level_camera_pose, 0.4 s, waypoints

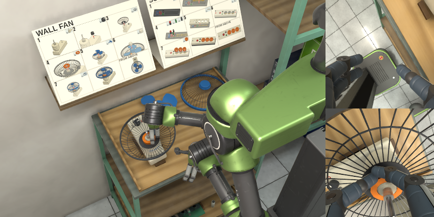R -53 1334 973, 0 100 0, 9 0 -100, 12, tips 0 -11 142, 12 -3 142, -12 39 147. L 87 1356 805, -20 98 -7, 17 10 98, 51, tips 0 35 145, 12 -34 147, -12 -34 147. Base. Camera 2354, -1 77 64, 100 1 0
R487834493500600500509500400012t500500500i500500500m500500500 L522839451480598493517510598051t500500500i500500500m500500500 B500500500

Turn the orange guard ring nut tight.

R486837494500600501510501401013t500501501i500502502m500492499 Lt500500501 B499501500
